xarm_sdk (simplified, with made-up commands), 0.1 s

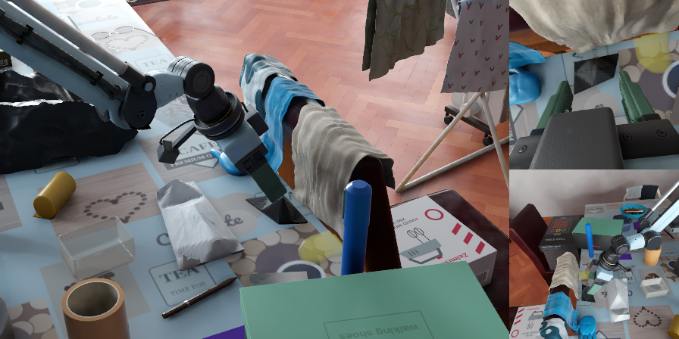R 420 221 733, 46 14 -88, 30 -96 0, 64. Camera 290 -704 1379, 10 82 -56, 99 -13 -1
arm.set_servo_cartesian([420.3, 221.2, 732.7, 179.7, -28.8, 17.3])
arm.set_gripper_position(579)

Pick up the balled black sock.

arm.set_servo_cartesian([425.2, 222.3, 727.7, 179.8, -28.8, 17.1])
